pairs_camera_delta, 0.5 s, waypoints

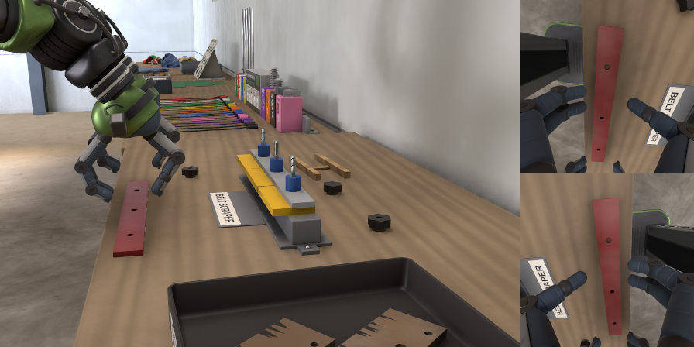R -180 31 786, 2 97 25, -98 6 -17, 52, tips 0 -35 132, 12 34 133, -12 34 133. L -208 -9 933, 1 97 26, 98 -6 17, 52, tips 0 35 132, 12 -34 133, -12 -34 133. Base. Camera 280, -1 -97 -25

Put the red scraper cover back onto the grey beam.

R: position x=-1 y=+14 z=+3 rotation rx=+0.1 ry=+0.3 rz=+0.6 thumb thumb_x=+0 thumb_y=+0 thumb_z=+0 index index_x=+0 index_y=+0 index_z=+0 middle middle_x=+0 middle_y=+0 middle_z=+0 | L: position x=+0 y=+15 z=+4 rotation rx=+0.0 ry=+0.2 rz=-0.6 grip=+1 thumb thumb_x=+0 thumb_y=+1 thumb_z=+0 index index_x=+0 index_y=+0 index_z=+0 middle middle_x=+0 middle_y=+0 middle_z=+0 | base forward=+0 left=+0 turn_left=+0.0
